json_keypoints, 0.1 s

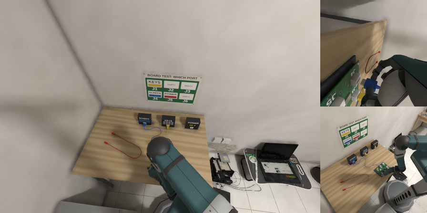R 187 403 62, 69 47 -55, -55 84 3, 8, tips 21 30 107, 23 61 109, 7 45 62. Base. Head 38 51. Camera 0 220 993, 50 39 -77, 61 -79 0
{"arm": {"points": [104.5, 346.1, 128.3, 194.8, 390.9, 61.9, 179.6, 414.3, 62.7], "thumb": [20.6, 30.2, 107.0], "index": [22.7, 61.1, 108.7], "middle": [6.6, 45.3, 62.3]}, "base": [0.0, 0.0, 0.000], "head": [0.662, 0.883]}

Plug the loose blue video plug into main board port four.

{"arm": {"points": [105.6, 347.2, 126.9, 193.4, 395.0, 59.7, 182.4, 411.8, 60.3], "thumb": [23.0, 42.4, 101.0], "index": [21.1, 46.6, 99.8], "middle": [6.7, 45.3, 62.2]}}
